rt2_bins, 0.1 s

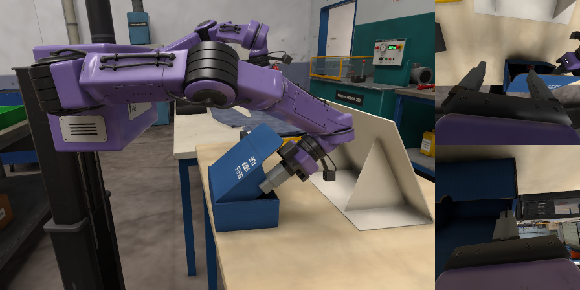R 466 -161 108, -77 -12 -63, 23 -97 -10, 2. L 486 77 250, 14 -6 -99, 7 -100 7, 88. Base. Camera 397 -769 413, -7 95 -31, 100 6 -4

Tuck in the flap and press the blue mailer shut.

0 128 128 128 128 128 128 241 129 106 126 123 108 121 16 128 128 128
